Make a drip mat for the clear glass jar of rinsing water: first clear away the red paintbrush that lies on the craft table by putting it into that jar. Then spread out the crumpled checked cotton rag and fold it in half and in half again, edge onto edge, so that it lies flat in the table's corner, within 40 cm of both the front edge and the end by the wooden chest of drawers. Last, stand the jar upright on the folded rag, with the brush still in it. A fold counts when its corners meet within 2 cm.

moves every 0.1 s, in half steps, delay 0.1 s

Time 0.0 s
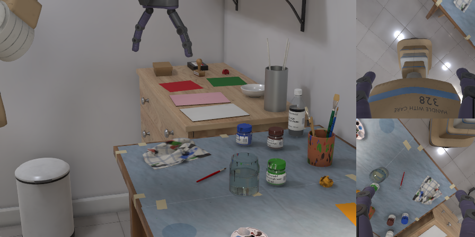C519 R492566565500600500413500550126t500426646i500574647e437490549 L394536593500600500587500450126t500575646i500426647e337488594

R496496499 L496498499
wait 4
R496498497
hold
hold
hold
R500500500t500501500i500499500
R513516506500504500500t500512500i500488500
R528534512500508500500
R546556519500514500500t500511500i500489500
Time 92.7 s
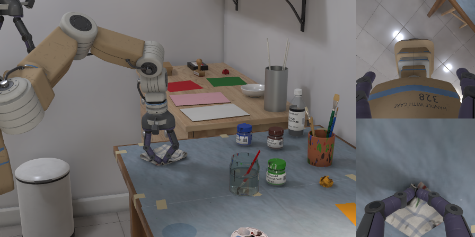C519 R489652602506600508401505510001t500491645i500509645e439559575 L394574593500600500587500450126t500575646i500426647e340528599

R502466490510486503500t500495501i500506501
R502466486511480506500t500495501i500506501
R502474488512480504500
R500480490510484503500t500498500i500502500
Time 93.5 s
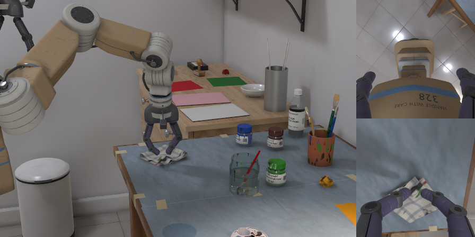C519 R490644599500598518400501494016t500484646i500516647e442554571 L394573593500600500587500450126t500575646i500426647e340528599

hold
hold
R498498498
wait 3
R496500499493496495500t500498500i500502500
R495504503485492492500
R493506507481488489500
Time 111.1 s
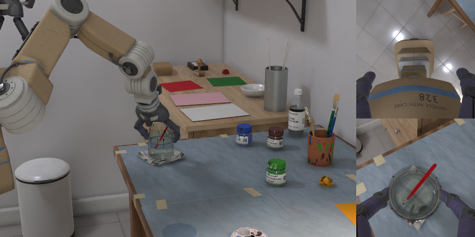C519 R488640613517583553595500469067t500456646i500539647e435546569 L394573593500600500587500450126t500575646i500426647e340527599

Rt500506500i500490499
R496494497t500499500i500501500
Rt500497500i500503500
R497492495t500495500i500504500
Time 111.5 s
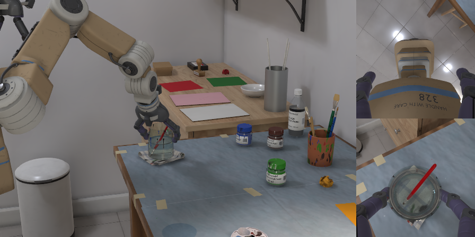C519 R488639613517583553595500469070t500455646i500541647e434546569 L394574593500600500587500450126t500575646i500426647e340527599

R495486491t500484500i500518500
R493470483
R488452472t500492500i500513500
R484436459i500504499e484454469
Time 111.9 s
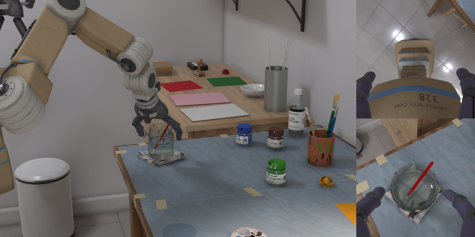C519 R488636610517583553595500469100t500440646i500557647e433544568 L394574593500600500587500450126t500575646i500426647e340527599

R483424453
R483422451
R483424453
R486436461
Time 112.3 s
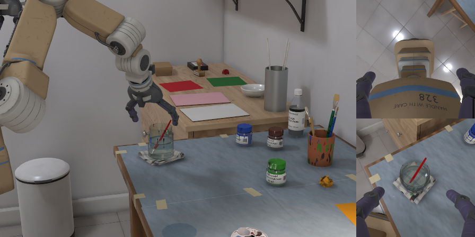C519 R484621601518583553595500469100t500441646i500558647e428533561 L394573593500600500587500450126t500575646i500426647e340527599

R488450470
R493472483
hold
hold
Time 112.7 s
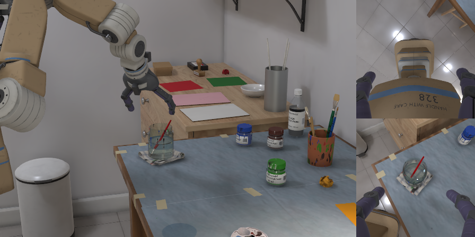C519 R483613595517583553595500469100t500441646i500558646e424527555 L394573593500600500587500450126t500575646i500426647e340527599

hold
hold
hold
hold
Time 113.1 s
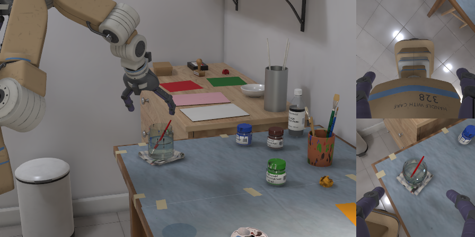C519 R483613596517583553595500469100t500441646i500558646e424527555 L394574593500600500587500450126t500575646i500426647e340527599

hold
hold
hold
hold
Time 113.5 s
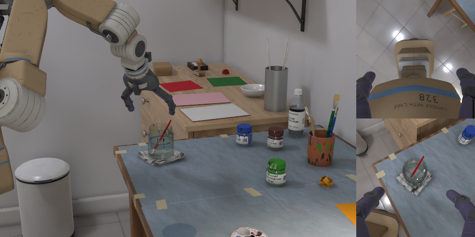C519 R483613596517583553595500469100t500441646i500558646e424527555 L394574593500600500587500450126t500575646i500426647e340527599

hold
hold
hold
hold
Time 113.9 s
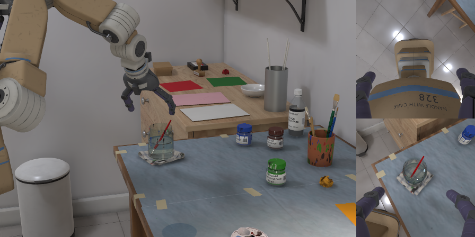C519 R483613596517583553595500469100t500441646i500558646e424527555 L394574593500600500587500450126t500575646i500426647e340527599

hold
hold
hold
hold
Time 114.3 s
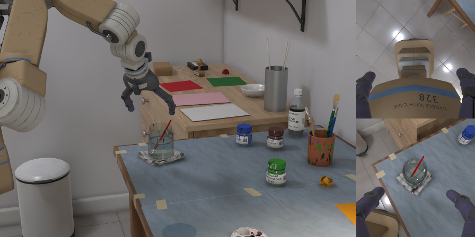C519 R483613596517583553595500469100t500441646i500558646e424527555 L394574593500600500587500450126t500575646i500426647e340527599

done
